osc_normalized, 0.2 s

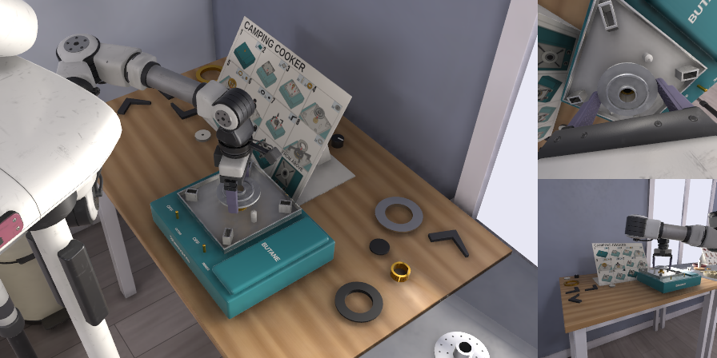R 565 -136 117, 0 0 -100, -92 -39 0, 95. Base. Camera -202 -727 1089, 60 40 -70, 55 -83 -1

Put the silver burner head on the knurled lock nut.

[-0.001, -0.001, -0.051, 0.000, 0.000, 0.000, -0.55, 0.000, 0.000, 0.000]
